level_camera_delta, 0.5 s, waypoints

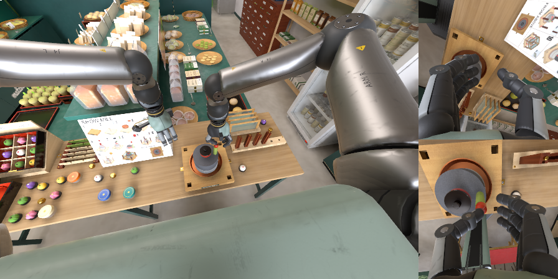R 46 561 359, 8 100 3, 98 -8 19, 21, tips 0 -16 141, 23 22 147, 0 23 147, -23 22 147. L -183 496 347, 0 100 -1, -55 1 83, 31, tips 0 25 145, 23 -24 146, 0 -24 146, -23 -23 146. Base. Camera 804, 0 83 55, 100 0 0

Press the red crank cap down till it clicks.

R506499501499500498517t500483508i500500500m500500500r500499500 L501501503500499500501t500500500i500500500m500500500r500501500 B500500500
